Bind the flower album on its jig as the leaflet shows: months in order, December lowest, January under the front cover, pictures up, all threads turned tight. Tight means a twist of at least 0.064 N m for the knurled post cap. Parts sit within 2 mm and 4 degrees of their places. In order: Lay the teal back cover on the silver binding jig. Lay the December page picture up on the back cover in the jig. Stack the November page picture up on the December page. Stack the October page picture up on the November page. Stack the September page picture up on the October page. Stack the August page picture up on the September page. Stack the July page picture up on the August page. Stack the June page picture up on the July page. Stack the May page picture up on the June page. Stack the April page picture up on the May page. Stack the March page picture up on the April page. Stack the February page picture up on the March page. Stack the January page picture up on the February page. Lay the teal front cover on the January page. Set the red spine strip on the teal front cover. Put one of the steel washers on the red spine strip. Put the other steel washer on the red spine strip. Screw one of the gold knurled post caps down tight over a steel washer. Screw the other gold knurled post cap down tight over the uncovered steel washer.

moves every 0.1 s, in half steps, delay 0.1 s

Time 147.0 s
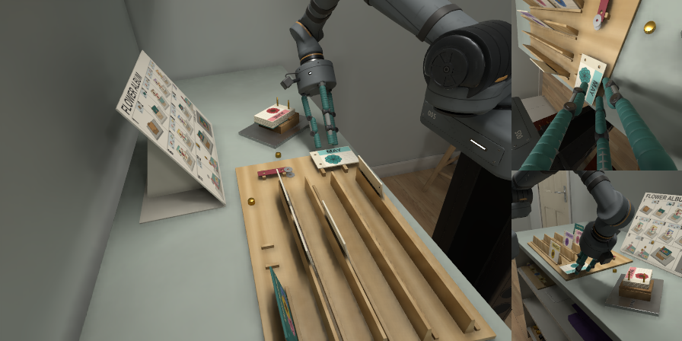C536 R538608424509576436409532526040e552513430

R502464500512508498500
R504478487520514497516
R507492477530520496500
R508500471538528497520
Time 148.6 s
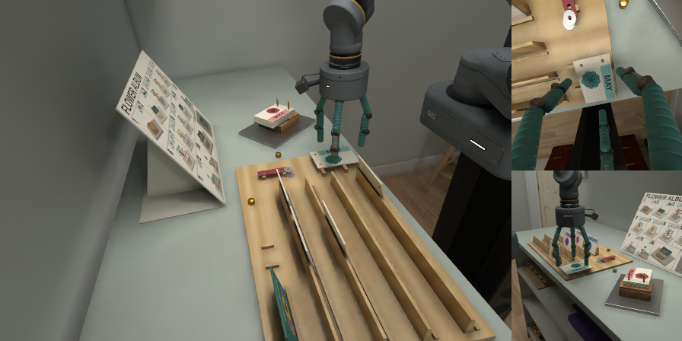C536 R542605412500600500439500579100e573487386

hold
R498516500502500500500
R496530501502502500495
R494530501
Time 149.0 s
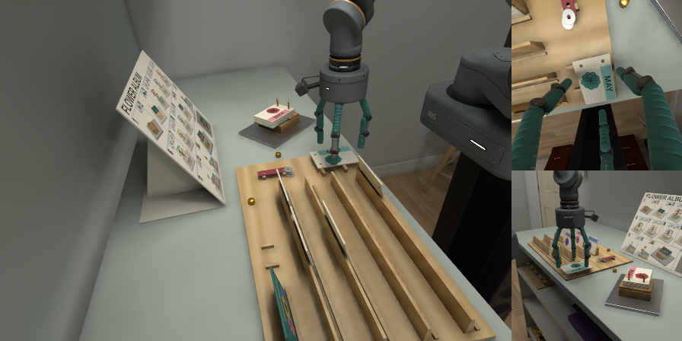C536 R542608412500600500439500579100e572488386

R494522501500500500500
R496512501
hold
R500500500
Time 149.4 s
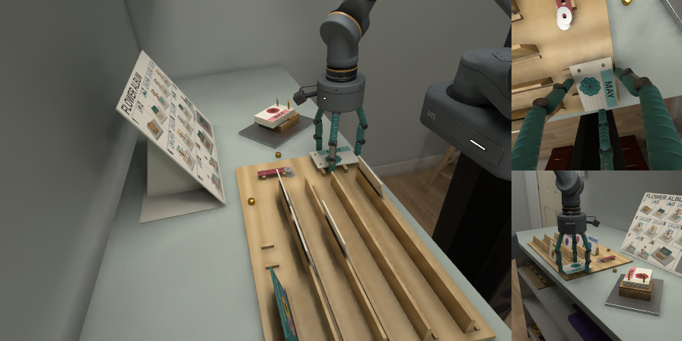C536 R541612412500600500439500579095e569491388

R500500500500500500481
hold
R500500500
hold
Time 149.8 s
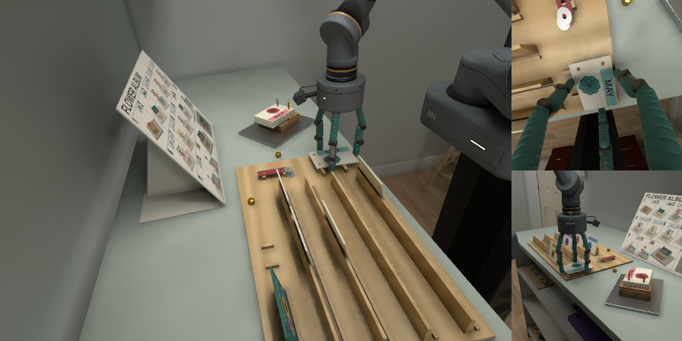C536 R541612412500600500439500579088e569491388

hold
hold
hold
hold
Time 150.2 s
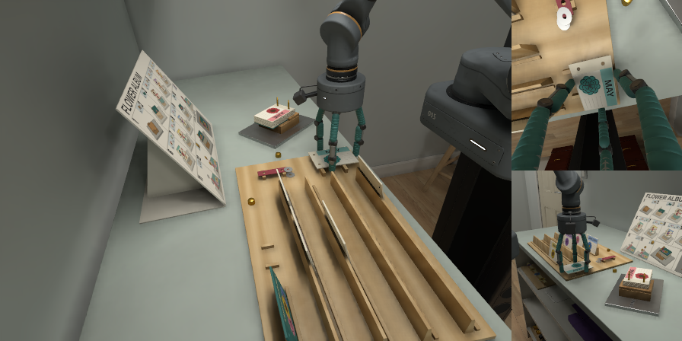C536 R541612412500600500439500579087e569491388

R500482500
R500462500
R500440500
R502424500
